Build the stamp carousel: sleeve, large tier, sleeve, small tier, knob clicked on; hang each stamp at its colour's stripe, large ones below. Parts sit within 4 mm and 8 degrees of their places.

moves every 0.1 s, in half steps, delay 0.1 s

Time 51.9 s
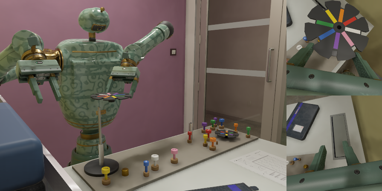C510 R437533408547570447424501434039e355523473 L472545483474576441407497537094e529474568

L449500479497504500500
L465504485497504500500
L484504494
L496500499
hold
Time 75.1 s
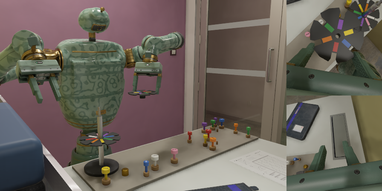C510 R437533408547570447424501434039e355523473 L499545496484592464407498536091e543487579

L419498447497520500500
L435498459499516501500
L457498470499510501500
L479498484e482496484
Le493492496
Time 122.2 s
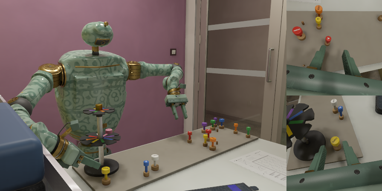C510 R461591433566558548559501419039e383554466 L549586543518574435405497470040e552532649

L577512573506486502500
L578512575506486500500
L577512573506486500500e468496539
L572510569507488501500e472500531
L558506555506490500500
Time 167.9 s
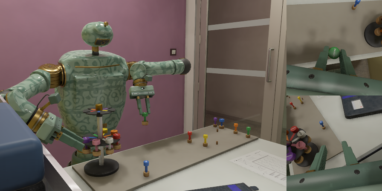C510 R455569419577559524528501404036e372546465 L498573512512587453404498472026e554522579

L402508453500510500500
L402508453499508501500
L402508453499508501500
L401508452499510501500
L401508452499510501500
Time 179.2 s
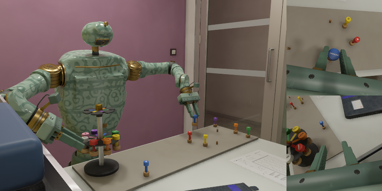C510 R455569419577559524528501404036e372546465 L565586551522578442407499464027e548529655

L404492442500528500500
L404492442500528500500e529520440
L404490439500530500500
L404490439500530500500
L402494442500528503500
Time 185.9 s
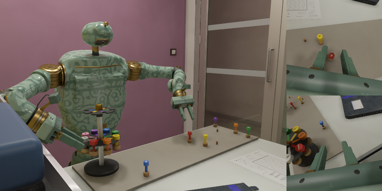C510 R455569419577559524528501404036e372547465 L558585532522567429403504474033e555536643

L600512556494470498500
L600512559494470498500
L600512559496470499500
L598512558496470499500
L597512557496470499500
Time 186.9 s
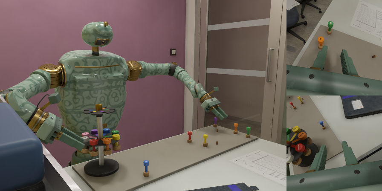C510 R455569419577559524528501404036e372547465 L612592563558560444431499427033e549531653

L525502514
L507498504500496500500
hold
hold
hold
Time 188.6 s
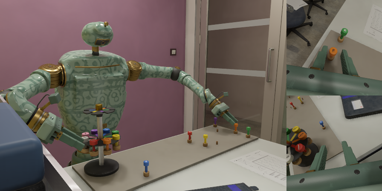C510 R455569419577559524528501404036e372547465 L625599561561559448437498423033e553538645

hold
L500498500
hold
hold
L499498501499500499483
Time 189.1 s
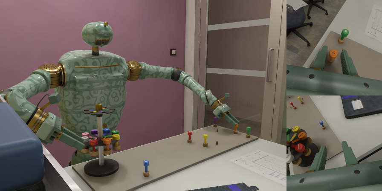C510 R455569419577559524528501404036e372546465 L626600560562559448437498423033e554538643

hold
hold
hold
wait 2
L487482494500502500500
L469466483500508500500
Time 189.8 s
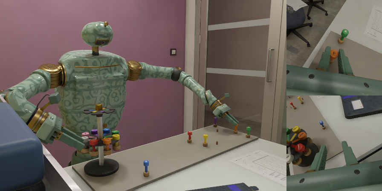C510 R455569419577559524528501404036e372546465 L626600560562559448437498423019e554538643

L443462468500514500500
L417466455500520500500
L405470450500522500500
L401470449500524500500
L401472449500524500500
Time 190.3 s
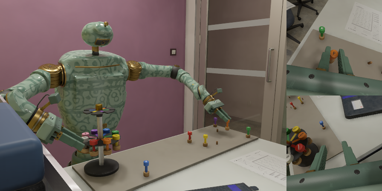C510 R455569419577559524528501404036e372546465 L609591551554559440427498432019e553535647

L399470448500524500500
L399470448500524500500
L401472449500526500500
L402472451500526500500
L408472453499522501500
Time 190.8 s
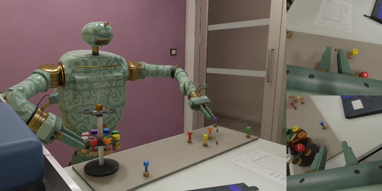C510 R455569419577559524528501404036e372546465 L581584537540559429413499450016e553535646

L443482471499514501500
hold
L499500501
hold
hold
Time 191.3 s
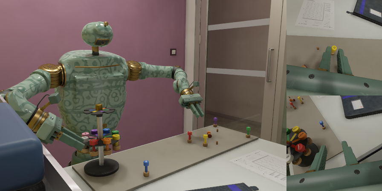C510 R455569419577559524528501404036e372546465 L569580531531558425408498460016e554536643

L515488513507498504517
L534476528517498507500
L554464542525498511500
L564458551531496514500
L566454556534496516500
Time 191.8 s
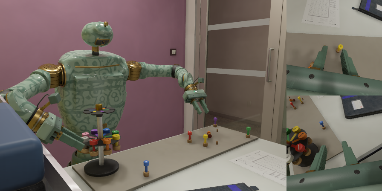C510 R455569419577559524528501404036e372546465 L576575536529568433409499459033e554533645

L563454553534498516500
L549462544526498513500
L534474531519498509500
L518486516
hold
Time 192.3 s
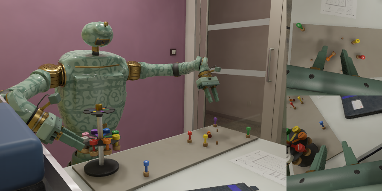C510 R455569419577559524528501404036e372547465 L591565548521586453410498457033e555531641

hold
hold
L499508504498486509500
L498516509493470520500
L497524513489456530500
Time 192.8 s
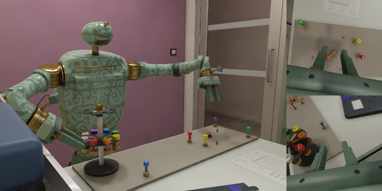C510 R455569419577559524528501404036e372546465 L592566549520587454414494450033e556531641

L497530516488444538500
L495534517487438542500
L495534517487438542500
L495534517488436543500
L497532519488436543500
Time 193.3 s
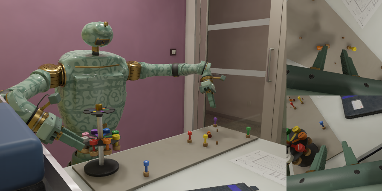C510 R455569419577559524528501404036e372546465 L591575553512588453460461417033e554531645

L497532519491436543500
L495534517493436544500
L495534517493436544500
L495532517494436543500
L495532517497438543500
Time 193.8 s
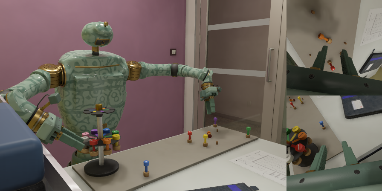C510 R455569419577559524528501404036e372546465 L590584558504587452532453418033e553531648

L495534517498438544500
L498534517498436544500
L497532519501436544500
L495530517501438544500
L497530516501442541500
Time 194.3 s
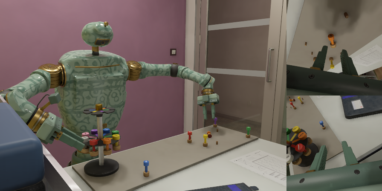C510 R455569419577559524528501404036e372546465 L589593562496587451587479456033e552532649

L498524511502454531500
L498516509503470521500
L498506506501486511500
hold
L500500500500500500500
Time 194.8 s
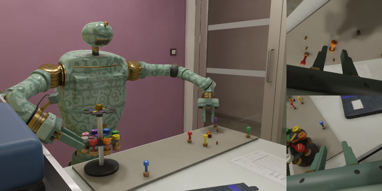C510 R455569419577559524528501404036e372546465 L589598565492586450599500485033e552533649

hold
L499500499
L498512493
L498526485500502500500
L497536479
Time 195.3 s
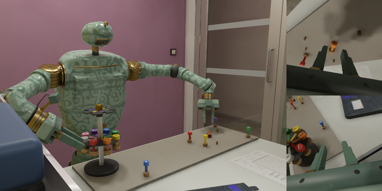C510 R455569419577559524528501404036e372546465 L588600563492586450599500485033e552533648

L496538478
L495534479
L496530483
L498522487
L499514492
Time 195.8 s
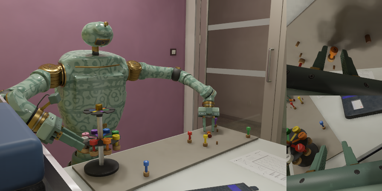C510 R455569419577559524528501404036e372546465 L588610558491586451599501484033e554538643

L498506496
hold
L499500501
L499500501500500500483
hold
hold
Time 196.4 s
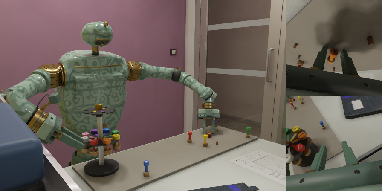C510 R455569419577559524528501404036e372546465 L587611557492586450599500484033e555539642

L500498500
hold
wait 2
L499476501
L499454501
L499440499
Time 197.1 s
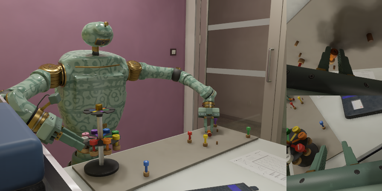C510 R455569419577559524528502404036e372547465 L588608557492586450599500484018e555539642

L493436493497506495500
L478444480492528479500
L460458464485548463500
L449468455483560453500
L445476454483562450500
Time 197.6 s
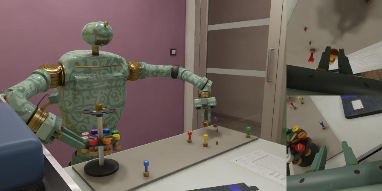C510 R455569419577559524528501404036e372546465 L581594551496584445590479461018e553535646

L443478452483562450500
L445478451483560447500
L445480454484558446500
L445480454485556444500
L445478454487556443500
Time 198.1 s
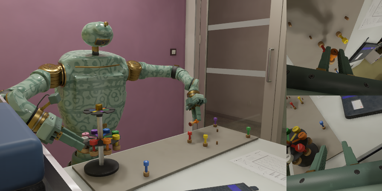C510 R455569419577559524528501404036e372546465 L566588538502575434534437430018e553535646

L443476452488554438500
L443478452489552437500
L446478452489548437500e511514470
L448478454490548435500
L445478454492548434500
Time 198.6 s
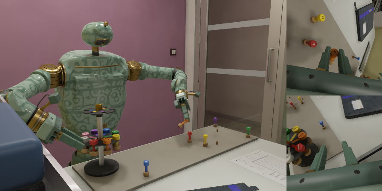C510 R455569419577559524528501404036e372547465 L551583525508564424459432439018e556539640

L445478454494544431500
L446478455494540431500
L446478455494538431500
L449480458496536435500
L460482467497528446500
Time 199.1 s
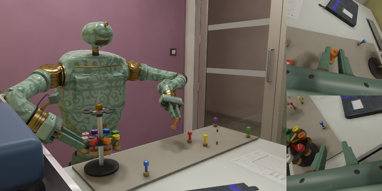C510 R455569419577559524528501404036e372547465 L536577513514552416408476469018e558546626

L472486478498518463500
L485492490497510482500
hold
hold
hold
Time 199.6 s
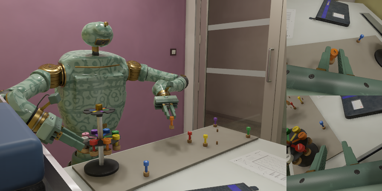C510 R455569419577559524528501404036e372547465 L531575508516547413402499481018e559549619

L499500501
hold
L500500503
hold
L499500501
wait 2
L477490493500506500500
L452480482500512500500
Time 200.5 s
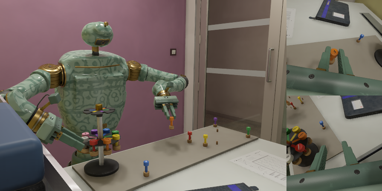C510 R455569419577559524528501404036e372547465 L531575509516547413402498481018e559549619

L429472469500520500500
L411464461500524500500
L403460459500526500500
L401460461500528500500
L400460462500528500500
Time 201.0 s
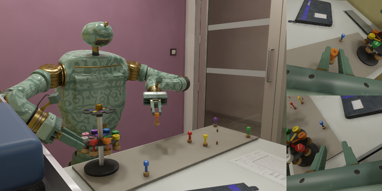C510 R455569419577559524528501404036e372547465 L511567500499547412400498500018e559549603

L400458462500528500500e484474413
L401458461500528500500
L401460461500528500500
L403462462500528500500
L407462466499526501500
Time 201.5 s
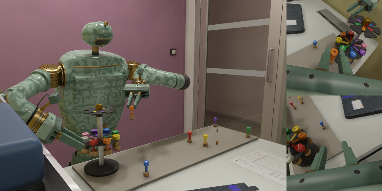C510 R455569419577559524528501404036e372546465 L484557489477548415403498526018e553543580

L426468475499520501500
L451476483500514500500
L475488492
L494496498
hold
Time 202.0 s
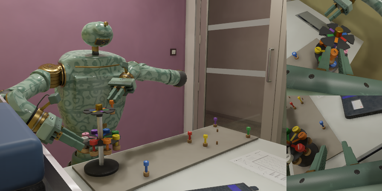C510 R455569418577559524528501404036e372546465 L467550483463548420409498541018e547537566

hold
hold
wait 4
L494498489
L487500475499502501500
L484502473
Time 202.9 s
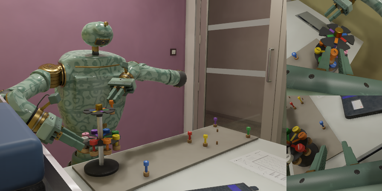C510 R455569419577559524528501404036e372546465 L466550482463547420409498541018e546537565

L487504478500500500500
L489502482
L486502485
L480502496
L472500504
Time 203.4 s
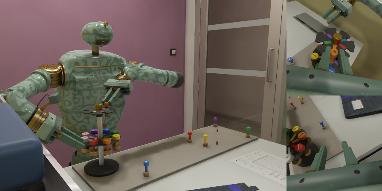C510 R455569419577559524528501404036e372546465 L463551476462547420409498541018e542538560

L465500506
L462500504
L464500495
L465498488
L468500482
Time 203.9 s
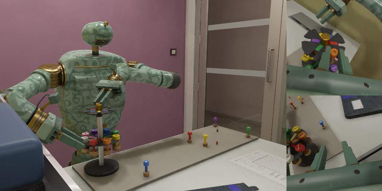C510 R455569419577559524528501404036e372546465 L454551476463547420409498541018e537538555

L472500478
L479498476
L483498477
L491500486e487508491
L498502496
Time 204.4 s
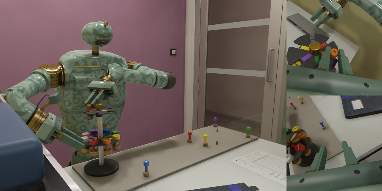C510 R455569419577559524528501404036e372546465 L447551469462547420409497541018e530538549

hold
L501498501500500500510
hold
hold
hold
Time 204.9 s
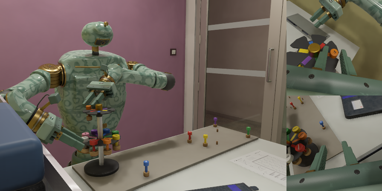C510 R455569419577559524528501404036e372546465 L447551469462547420409498541028e529539548

L499500501
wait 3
L508486521
L522476541500498500504
L551478554501492501500
L577488555501484501500
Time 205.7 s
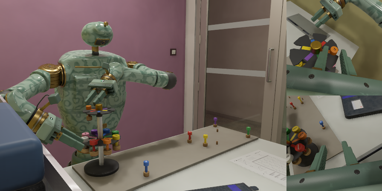C510 R455569418577559524528502404036e372546465 L449549473463547420409498541033e532537551

L595498552504478501500
L603506546506474502500
L606510543506472502500
L606510543507472501500e548504572
L606510543506472500500e544502574
